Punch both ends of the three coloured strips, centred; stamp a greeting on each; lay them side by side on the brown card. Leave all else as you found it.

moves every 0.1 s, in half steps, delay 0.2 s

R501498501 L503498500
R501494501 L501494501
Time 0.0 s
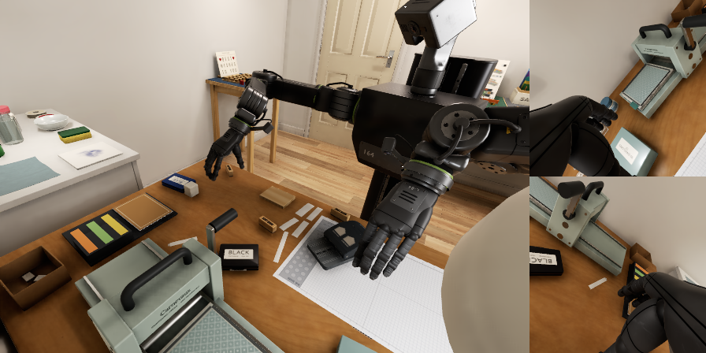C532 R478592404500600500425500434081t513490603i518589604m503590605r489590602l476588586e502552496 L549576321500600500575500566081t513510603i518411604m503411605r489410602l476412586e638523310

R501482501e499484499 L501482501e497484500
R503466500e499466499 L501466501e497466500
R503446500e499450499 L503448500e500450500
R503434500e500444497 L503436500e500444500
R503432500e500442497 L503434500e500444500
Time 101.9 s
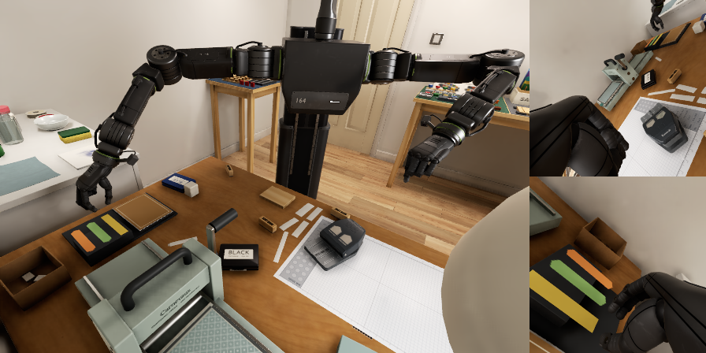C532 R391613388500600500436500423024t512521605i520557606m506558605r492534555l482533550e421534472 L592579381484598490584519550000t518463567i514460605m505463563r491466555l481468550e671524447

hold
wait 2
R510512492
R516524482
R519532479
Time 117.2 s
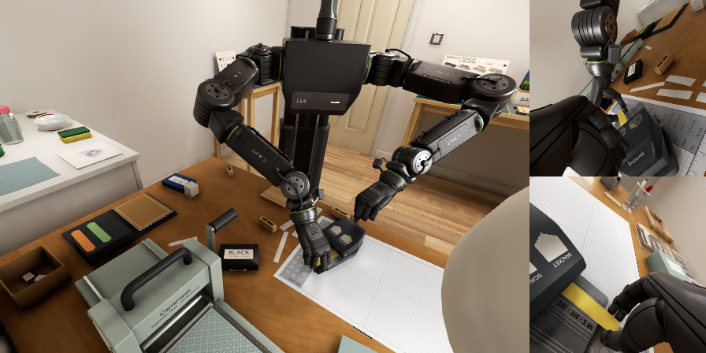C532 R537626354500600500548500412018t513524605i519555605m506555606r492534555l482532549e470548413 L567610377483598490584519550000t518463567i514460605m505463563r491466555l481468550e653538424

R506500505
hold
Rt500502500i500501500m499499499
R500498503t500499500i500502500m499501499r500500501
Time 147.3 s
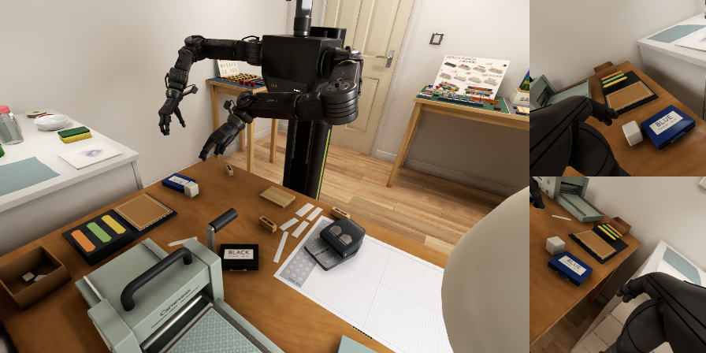C532 R415595488516598492454500411081t512491604i520587605m506588606r492534555l482533550e421531585 L461597442466593514553506584081t513510603i520411604m505411605r491466555l482468550e552544418

hold
hold
R502506477497500497500 L492510503501500499500t500499501i500502501m500501500
R499514450494500495500 L481522507504502498500
R499524418491500492500 L469532510506504497500
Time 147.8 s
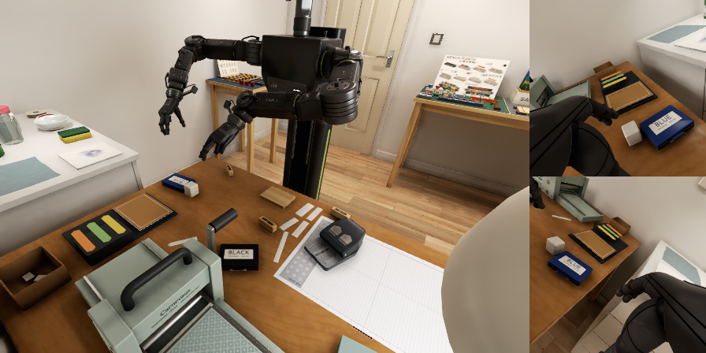C532 R415595488516598492454500411081t512491604i520587605m506588606r492534555l482533550e421531585 L461597443466593514553507584081t513510603i520411604m505411605r491466555l482468550e552545418

R497532398490502491500 L466536507507504495500
R498536388488502489500 L468534509507504495500
R498536385487502488500 L472530507506502497500
R498538385485502489500e494524387 L483518507
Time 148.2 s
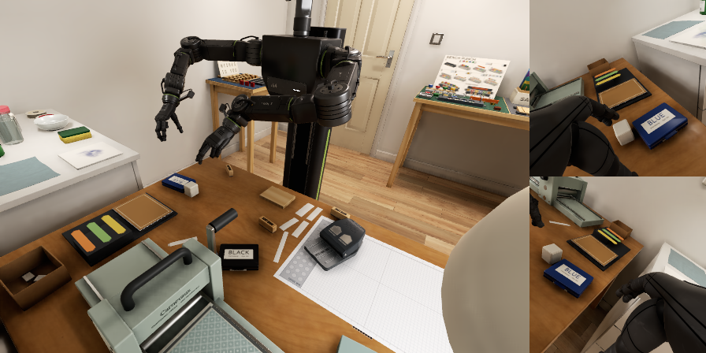C532 R415599477520597488454498411081t512491604i520587605m506588606r492534555l482533550e418533574 L456602444468593517555503584081t513509603i520412605m505412605r491466555l482468550e548547420

R500540390487502491500e503530389 L493508505e488502505
R505548405490502493500e508534402 L499500501500500500500
R512554427491502495500e513542420
R516558452e513540441
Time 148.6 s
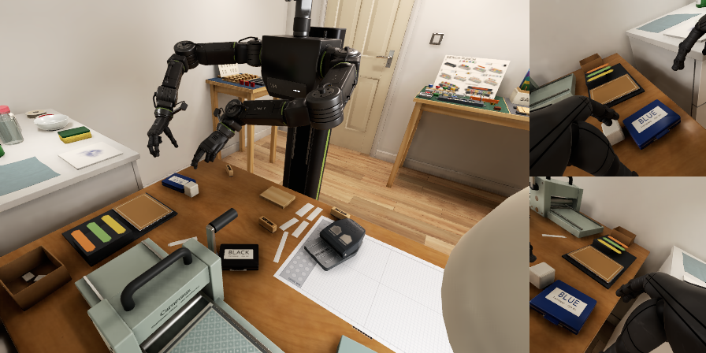C532 R414606457526595481453496412081t512491604i520587605m506588606r492534555l482533550e417537556 L452606445470593520555500583081t513509603i520412605m505412605r491466555l482468550e545549421

R517554472
R512538487
hold
R504504498
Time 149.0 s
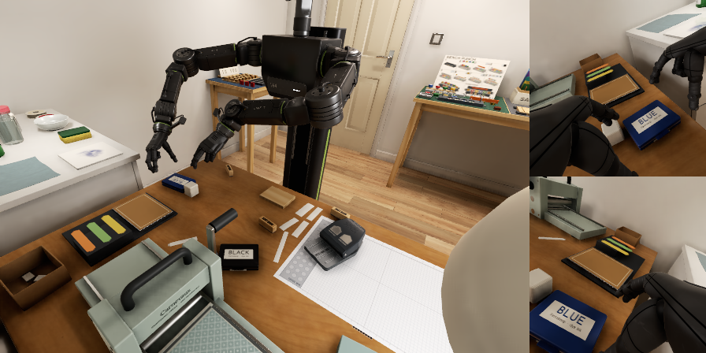C532 R416615447529593478452494412081t512491604i520587605m506588606r492534555l482533550e419543545 L452606445470593520555500583081t513509603i520412605m505412605r491466555l482468550e544548421

hold
hold
R504500501 L503500500
R507502501500502500500
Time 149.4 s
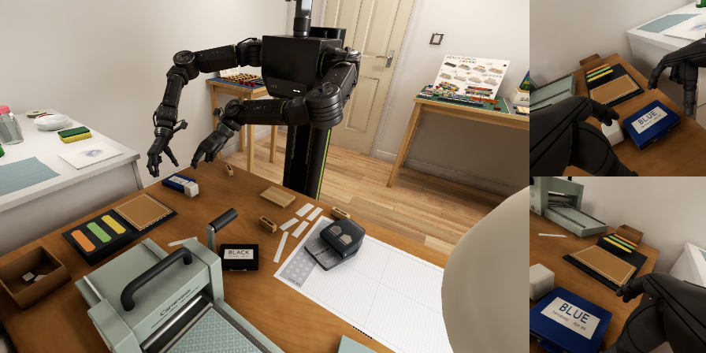C532 R417618446529593477452493413081t512491604i520587605m506588606r492534555l482533550e419545544 L452606445470593520555500583081t513509603i520412605m505412605r491466555l482468550e544548421

R510506501
R511508499
R510510498
R508510497
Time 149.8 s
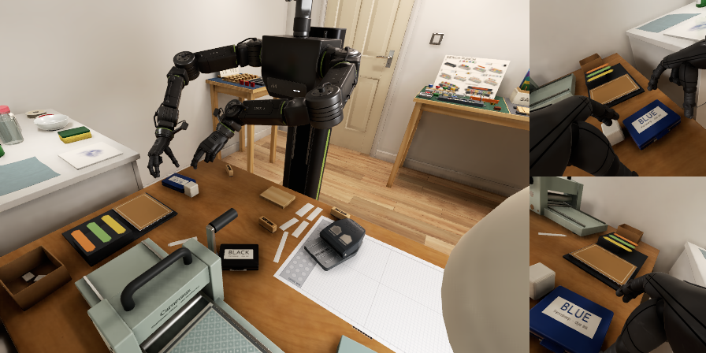C532 R417618446528593477451494413081t512491604i520587605m506588606r492534555l482533550e419545544 L452606445470593520555500583081t513509603i520412605m505412605r491466555l482468550e544549421

R507512498
R507512498
R507512498
R506512497
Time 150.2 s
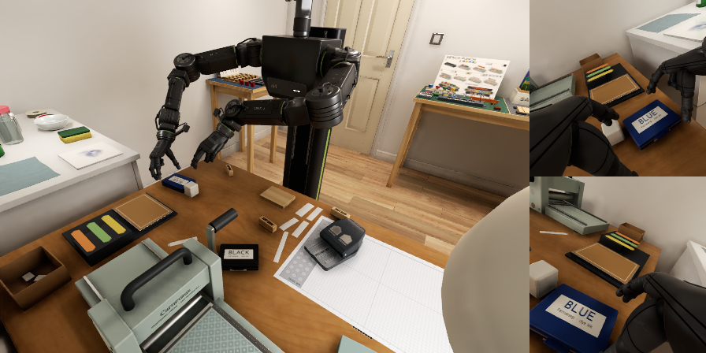C532 R418620446529593477451494413081t512491604i520587605m506588606r492534555l482533550e420547543 L452606445470593520555500583081t513509603i520412605m505412605r491466555l482468550e544549421

R506512497
R507512498
R507510498
R507510498
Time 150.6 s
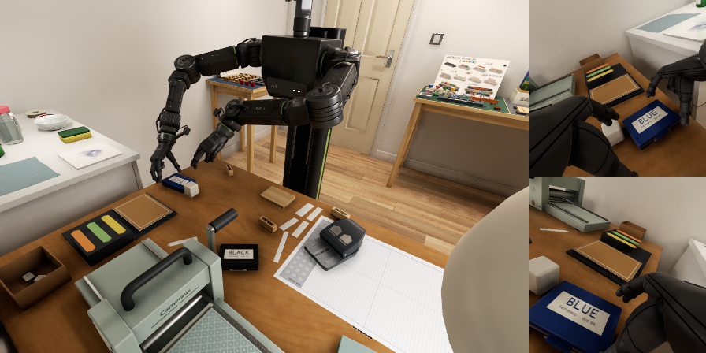C532 R419623445528593477451493413081t512491604i520587605m506588606r492534555l482533550e420549542 L452606445470593520555500583081t513509603i520412605m505412605r491466555l482468550e544549421

R506508500
R506506500
R506504500
R506504500
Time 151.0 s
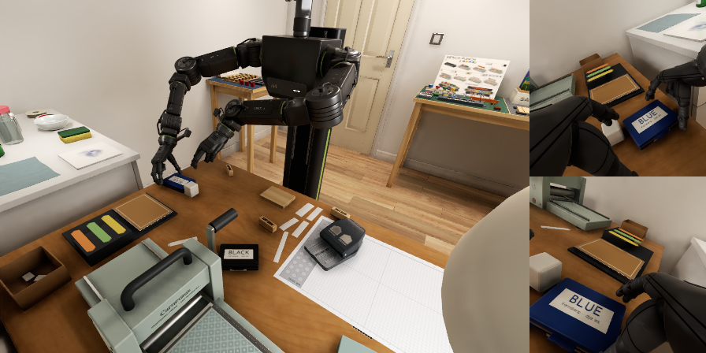C532 R420625445529593477451493413081t512491604i520587605m506588606r492534555l482533550e421550541 L452606445470593520555500583081t513509603i520412605m505412605r491466555l482468550e544549421

R506504500
R504504501
R503504500
R503504500
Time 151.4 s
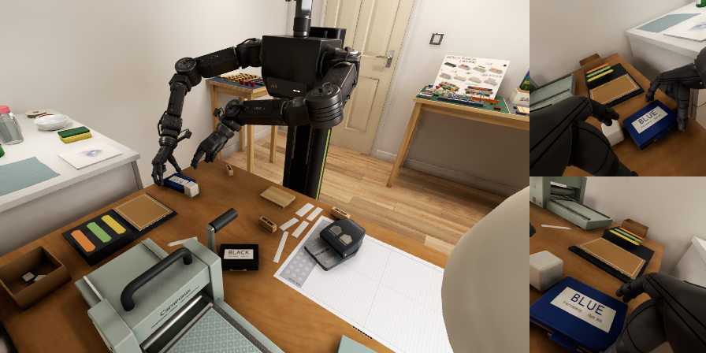C532 R420626444529593477451493413081t512491604i520587605m506588606r492534555l482533550e421551541 L452606445470593520555500583081t513509603i520412605m505412605r491466555l482468550e544549421

R504504498
R506502500
R506502500
R504502501
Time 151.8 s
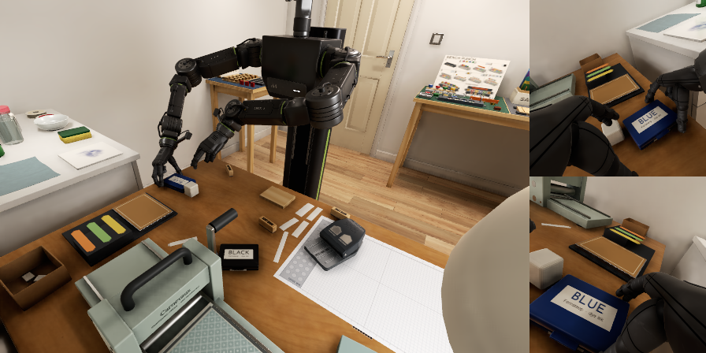C532 R420627444529593477451494413081t512491604i520587605m506588606r492534555l482533550e421552541 L452606445470593520555500583081t513509603i520412605m505412605r491466555l482468550e544549421

R504502501
R503502500
R503504500
R503498500t501500500
hold
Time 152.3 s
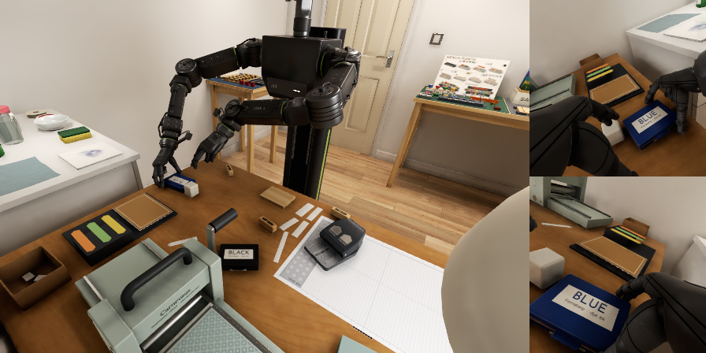C532 R420627444529593477451494413081t512491604i520587605m506588606r492534555l482533550e422552540 L452606445470593520555500583081t513509603i520412605m505412605r491466555l482468550e544549421

hold
hold
R503498503
Rt500501500
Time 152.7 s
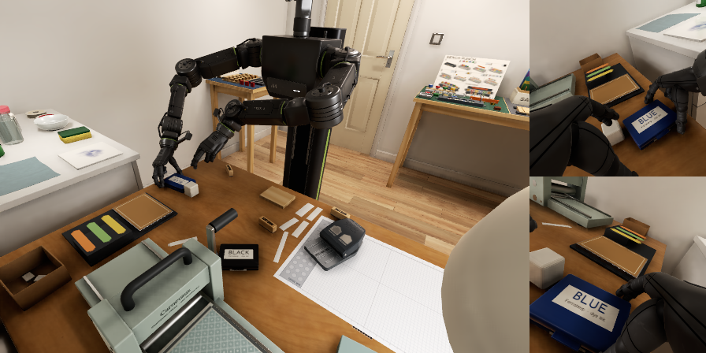C532 R420627444529593477451494413081t513491604i520587605m506588606r492534555l482533550e422552540 L452606445470593520555500583081t513509603i520412605m505412605r491466555l482468550e544549421

Rt500504501i499497501m499498500
R500496503t500506502m499499500
R497494503t500515503i499492502m500495501r500500499l500500499
Rt500529502i499486502m500487500r500500498l500500498
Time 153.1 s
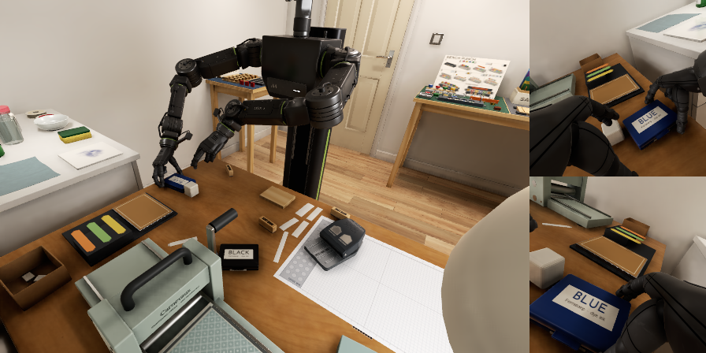C532 R420627444529593477451494413081t513492604i520586605m505587606r492534555l482533550e421552541 L452606445470593520555500583081t513509603i520412605m505412605r491466555l482468550e544549421

Rt501544495i499479501m500479499r500500497l501500498
Rt502546491i499475500m500480498l501501498
Rt503545490i499474500m500479498r500500498l501501498
Rt503544489i499474499m500478497r500500498l500500498
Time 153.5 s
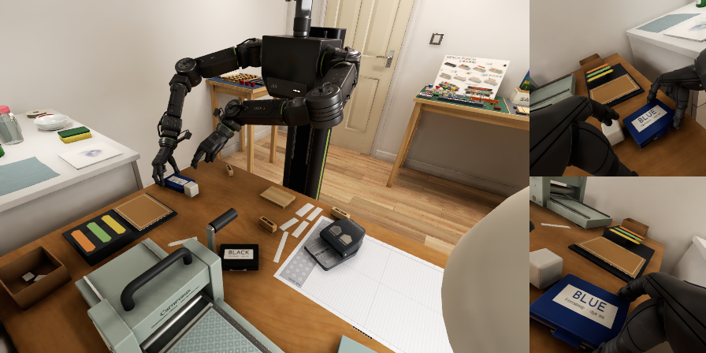C532 R420626444529593477451494413064t513504606i519581606m505581606r492534553l482533548e421551541 L452606445470593520555500583081t513509603i520412605m505412605r491466555l482468550e544549421

Rr500500498l500500498
Rt503545489m499479497r499500498l500500498
hold
Rr500501498l500501498
R504498504 L501500501
R515500516500502500500 L500510503
R524500533500504500500 L497520506
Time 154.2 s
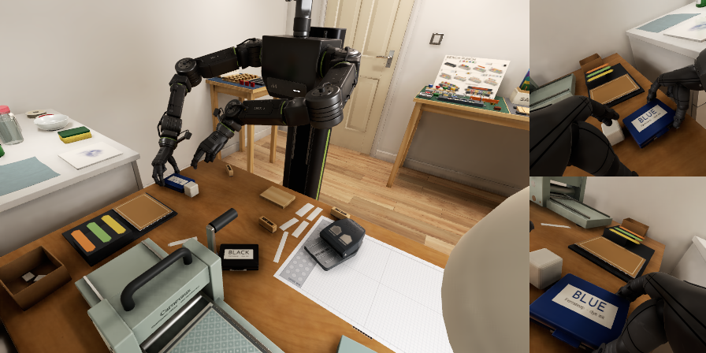C532 R420626444528593477451494413063t513504606i520579606m505580606r492534549l482534544e421551541 L452606445470593520555500583081t513509603i520412605m505412605r491466555l482468550e544549421

R532500545499508501500r499501499 L493528507
R534498549499508501500 L492530509
R534498552499510501500 L493532507
R532500551500508500500 L493532507
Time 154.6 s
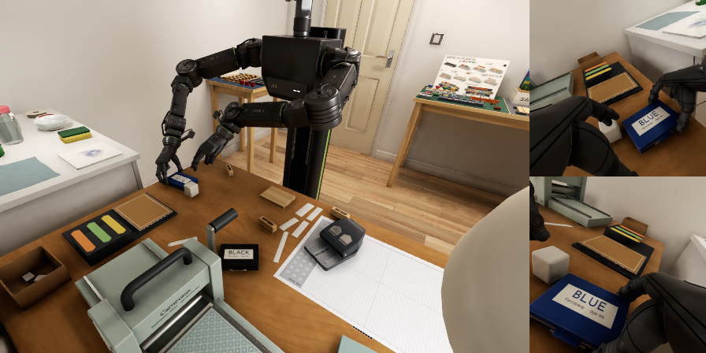C532 R422626448528593477449494414064t514504606i520580606m505580606r492535548l482535543e421554546 L451609446470593520556500583081t513509604i520412605m505412605r491466555l482468550e543550422

R534500549500508500500 L492530506
R531498544500508500500 L493528507
R521498530 L496520504
hold
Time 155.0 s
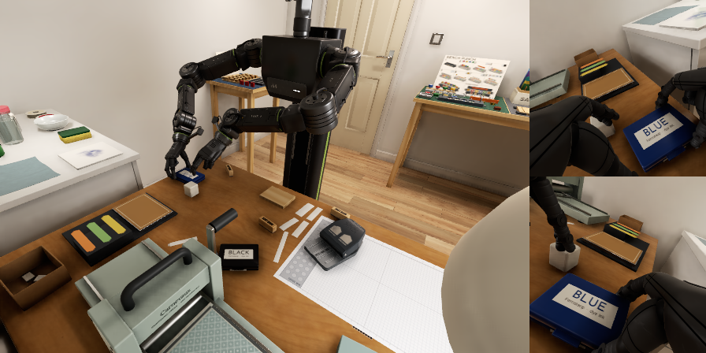C532 R428626457526593475445493417064t514504606i520580606m505580606r491535547l482535543e421558556 L450614447470593520556500583081t513509604i520412605m505412605r491466555l482468550e542554424

R504498504
hold
hold
L497512503499498501500e488504508
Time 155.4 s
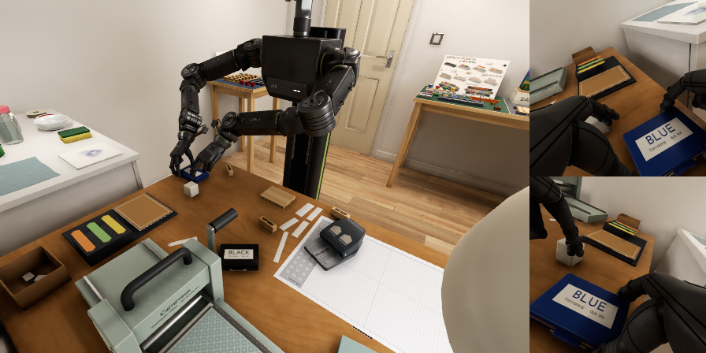C532 R430626460525593474443493418064t514504606i520579606m505580606r491535547l482535543e422559560 L449617447470593520556500583081t513509604i520412605m505412605r491466555l482468550e541556425

L492524506497496503500
L488532508
L488532508
L490530508499498501500
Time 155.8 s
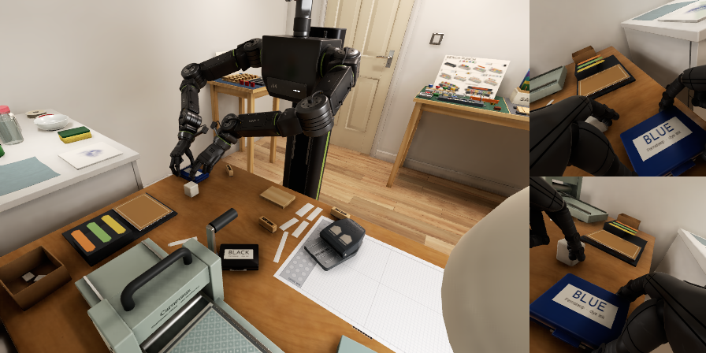C532 R430626460526593474443493418064t514503606i520579606m505580606r491535547l482535543e422559560 L448620448469593518554502584081t513509604i520412605m505412605r491466555l482468550e539558427

L495528506
L496518504
hold
hold
